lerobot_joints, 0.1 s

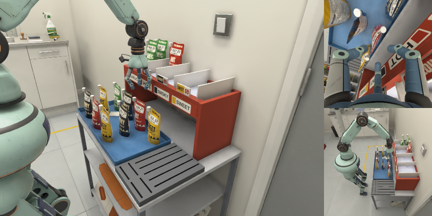R joints -4 34 101 -1 38 5, 503 36 240, 2 0 -100, 100 0 2, 52, tips 0 -34 146, 29 17 147, -30 17 146. Torso joints 306. Base. Camera 57 -773 571, 52 73 -44, 82 -58 2
{"j1.pos": -4.1, "j2.pos": 34.4, "j3.pos": 101.4, "j4.pos": -0.8, "j5.pos": 37.8, "j6.pos": 4.7, "grip.pos": 37, "thumb_x.pos": 0.0, "thumb_y.pos": -34.4, "thumb_z.pos": 146.4, "index_x.pos": 29.0, "index_y.pos": 16.7, "index_z.pos": 146.6, "middle_x.pos": -29.5, "middle_y.pos": 17.1, "middle_z.pos": 146.4, "t1.pos": 306.0, "forward.pos": 0.0, "left.pos": 0.0, "turn_left.pos": 0.0}

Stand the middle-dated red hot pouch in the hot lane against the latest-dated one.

{"j1.pos": -4.1, "j2.pos": 38.2, "j3.pos": 101.7, "j4.pos": -1.1, "j5.pos": 34.3, "j6.pos": 5.1, "grip.pos": 37, "thumb_x.pos": 0.0, "thumb_y.pos": -34.6, "thumb_z.pos": 146.4, "index_x.pos": 29.1, "index_y.pos": 16.8, "index_z.pos": 146.6, "middle_x.pos": -29.6, "middle_y.pos": 17.2, "middle_z.pos": 146.3, "t1.pos": 306.0, "forward.pos": 0.1, "left.pos": 0.1, "turn_left.pos": 0.0}
